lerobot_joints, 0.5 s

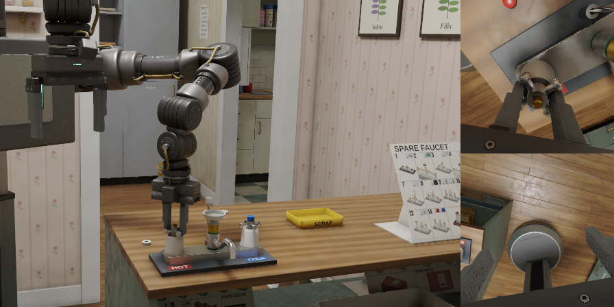R joints 130 6 -128 71 -74 47 148, 599 -157 397, 0 0 -100, 0 -100 0, 110. L joints 98 33 -120 116 -64 -5 -80, 453 238 96, 0 0 -100, 94 33 0, 31. Torso joints 767. Base. Camera 1433 -717 550, -64 75 -19, 76 65 4
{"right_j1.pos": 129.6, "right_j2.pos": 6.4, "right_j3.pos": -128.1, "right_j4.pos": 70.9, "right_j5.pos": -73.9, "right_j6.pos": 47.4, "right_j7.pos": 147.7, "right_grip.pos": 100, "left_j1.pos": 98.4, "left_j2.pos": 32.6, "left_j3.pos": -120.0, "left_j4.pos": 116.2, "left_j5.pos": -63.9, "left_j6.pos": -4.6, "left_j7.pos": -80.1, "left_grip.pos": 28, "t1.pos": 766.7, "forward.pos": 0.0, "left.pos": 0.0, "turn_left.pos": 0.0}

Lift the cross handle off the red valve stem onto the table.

{"right_j1.pos": 129.7, "right_j2.pos": 6.6, "right_j3.pos": -127.9, "right_j4.pos": 71.2, "right_j5.pos": -73.9, "right_j6.pos": 47.3, "right_j7.pos": 147.8, "right_grip.pos": 100, "left_j1.pos": 101.0, "left_j2.pos": 33.2, "left_j3.pos": -118.9, "left_j4.pos": 118.3, "left_j5.pos": -65.5, "left_j6.pos": -2.4, "left_j7.pos": -78.6, "left_grip.pos": 20, "t1.pos": 766.7, "forward.pos": 0.0, "left.pos": 0.0, "turn_left.pos": 0.0}
